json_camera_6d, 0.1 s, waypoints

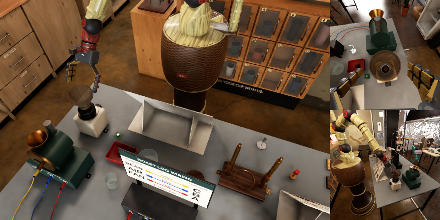R -377 -103 1084, -27 90 34, -86 -38 34, 132. Camera 1062, -2 -62 -78
{"arm": {"position": [-0.377, -0.103, 1.084], "rotation": [-0.435, 0.199, -0.878, -0.859, -0.384, 0.338], "gripper": 0.132}}

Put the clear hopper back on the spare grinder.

{"arm": {"position": [-0.358, -0.172, 1.062], "rotation": [-0.429, 0.205, -0.880, -0.864, -0.378, 0.333], "gripper": 0.132}}
